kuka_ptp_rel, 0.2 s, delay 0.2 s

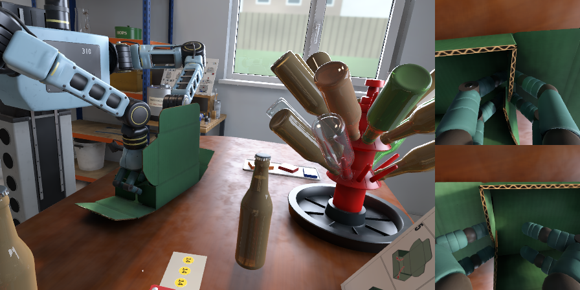R joints 102 27 -124 105 -83 53 162, 425 -65 779, 0 13 -99, 0 99 13, 34, tips 19 -26 110, 19 25 109, -19 25 110, -19 -25 110. L joints 100 34 -124 111 -98 60 162, 427 122 769, 9 0 -100, 10 100 1, 0, tips 20 8 130, 19 -6 130, -19 -7 131, -19 9 130. Torso joints 621. Base. Camera 907 -622 1136, -41 87 -29, 89 44 7

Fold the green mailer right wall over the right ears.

R: PTP_REL {A1 2.28, A2 5.64, A3 0.20, A4 3.59, A5 1.15, A6 0.60, A7 -2.95}
R: GRIP(33.2)
L: PTP_REL {A1 0.01, A2 -0.03, A3 0.00, A4 0.02, A5 -0.01, A6 0.02, A7 0.06}
